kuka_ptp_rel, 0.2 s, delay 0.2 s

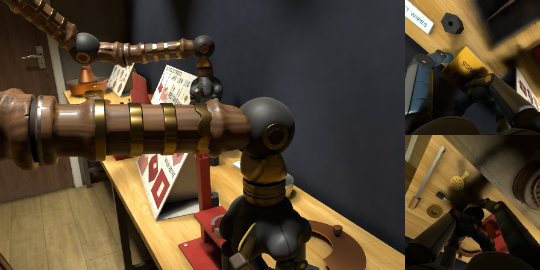R joints 76 53 -87 75 53 -82 -95, 620 -612 116, 1 -1 -100, -10 100 -1, 0, tips 0 17 153, 31 0 186, 0 -25 112, -31 0 186. L joints 29 40 -48 63 29 -91 26, 783 286 119, 1 0 -100, -97 -23 -1, 0, tips 0 -15 157, 72 0 181, 0 25 112, -73 0 181. Torso joints 530. Base. Camera 423 -1063 566, 23 91 -34, 96 -26 -6

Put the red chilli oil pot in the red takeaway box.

R: PTP_REL {A1 1.19, A2 1.44, A3 1.93, A4 7.07, A5 1.05, A6 -4.68, A7 6.66}
L: PTP_REL {A1 1.78, A2 -2.59, A3 -1.37, A4 11.82, A5 -2.11, A6 -3.97, A7 1.92}
